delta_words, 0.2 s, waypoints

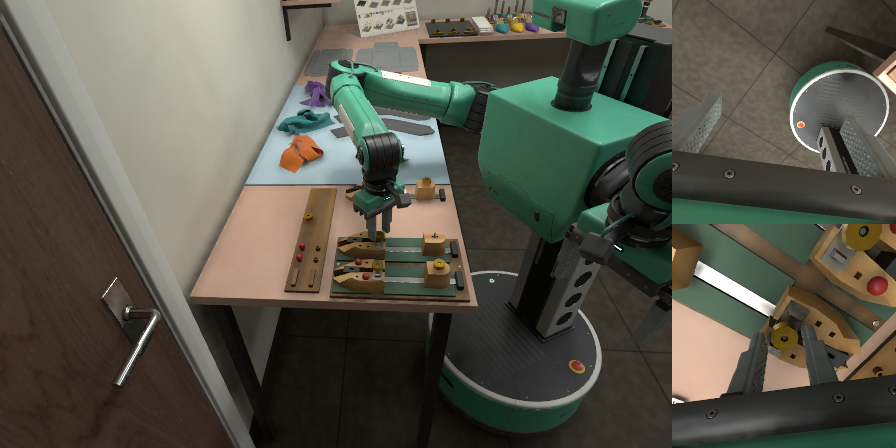R 60 599 706, -1 100 0, -80 0 -59, 32. L 324 433 345, 0 100 0, -37 0 93, 110. Base. Camera 1492, -4 63 78, 100 7 0

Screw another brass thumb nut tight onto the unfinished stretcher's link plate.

R down 1 ccw 27 L right 0 tipaway 0 B500500500
